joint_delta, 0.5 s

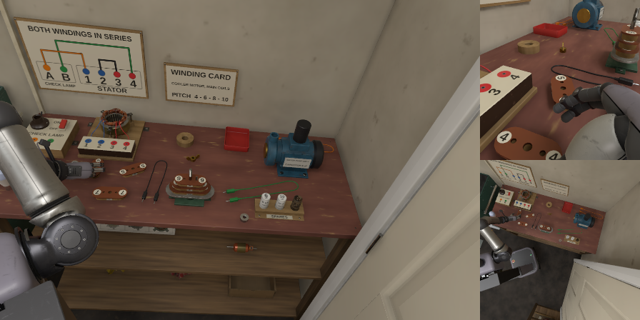R joints 129 -9 0 111 101 52 37, 479 -287 57, 59 -40 -70, -55 -83 0, 59, tips 12 4 104, 20 75 105, 5 75 105, -8 34 55. Torso joints 766. Base. Camera -387 -175 921, 53 -47 -71, -58 -81 12

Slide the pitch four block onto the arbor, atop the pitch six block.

R501501498500499500499501t500500500i500500500m500500500r500500500 B500500500
